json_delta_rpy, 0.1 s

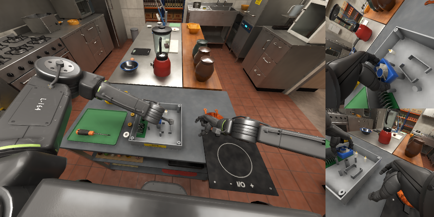R 401 -141 152, -6 43 -90, 99 15 0, 40, tips 13 3 105, 12 75 105, 6 36 62, -9 34 55, -18 33 50. L 460 77 119, 0 15 -99, -100 2 0, 55, tips 13 -7 105, 20 -75 106, 6 -74 105, -8 -36 47, -18 -35 43. Base. Head 6 51. Camera 129 7 626, 62 6 -78, 10 -99 0

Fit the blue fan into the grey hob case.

{"right": {"position": {"x": 0.0, "y": -0.4, "z": 0.0}}, "left": {"position": {"x": -1.4, "y": -11.7, "z": -6.0}, "grip": 0.50}}
